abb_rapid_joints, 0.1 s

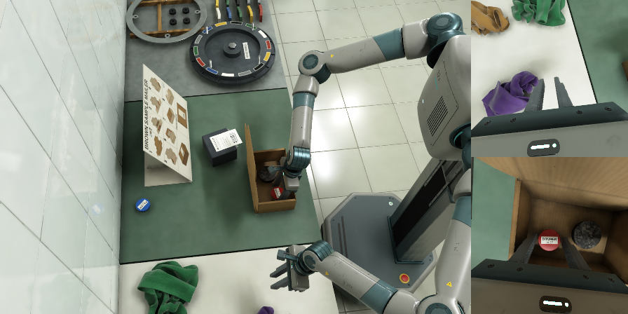R joints 64 9 -104 86 52 -69 80, 571 49 840, 21 4 -98, 15 -99 0, 67. L joints 64 68 -90 109 52 -55 55, 602 437 966, 41 1 -91, 3 -100 0, 26. Torso joints 890. Base. Camera 716 864 2399, 1 -53 -85, -100 -2 0
T_ROB_R: MoveAbsJ [64.2,8.8,-103.6,85.7,51.9,-69.2,79.9], vmax, fine, tool0;
T_ROB_R: g_MoveTo 67.4;
T_ROB_L: MoveAbsJ [64.3,68.1,-89.7,108.5,52.0,-55.0,54.7], vmax, fine, tool0;
T_ROB_L: g_MoveTo 26.4;
Set_torso [890.3];
Set_base [0.0,0.0,0.0];

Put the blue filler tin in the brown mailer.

T_ROB_R: MoveAbsJ [65.2,9.1,-103.0,87.3,52.6,-70.4,80.3], vmax, fine, tool0;
Set_base [0.1,0.0,0.0];
